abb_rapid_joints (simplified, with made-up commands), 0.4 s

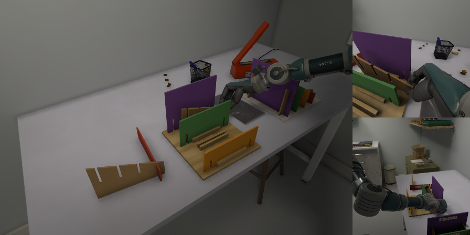R joints 108 102 -134 96 -70 16 -165, 454 -486 54, 31 48 -82, 87 -49 4, 2, tips 15 36 124, 22 53 125, 4 53 125, -13 47 122, -28 49 110. Torso joints 624. Base. Camera 293 201 544, 37 -70 -61, -89 -45 -4
MoveAbsJ [107.9,102.2,-133.6,96.2,-69.9,15.6,-165.2], v10, fine, tool0;
g_MoveTo 2.1;
Set_thumb [14.9,36.0,124.3];
Set_index [21.5,53.1,125.4];
Set_middle [4.2,53.1,125.1];
Set_ring [-12.8,47.3,121.9];
Set_little [-27.9,49.2,109.5];
Set_torso [623.8];
Set_base [0.0,0.0,0.0];

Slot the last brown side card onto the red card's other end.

MoveAbsJ [109.2,103.0,-134.2,95.5,-67.8,16.7,-168.1], v20, fine, tool0;
g_MoveTo 0.0;
Set_thumb [15.2,39.4,123.2];
Set_index [21.2,50.7,124.5];
Set_middle [4.2,52.1,125.0];
Set_ring [-12.8,47.2,121.9];
Set_little [-27.8,49.2,109.5];
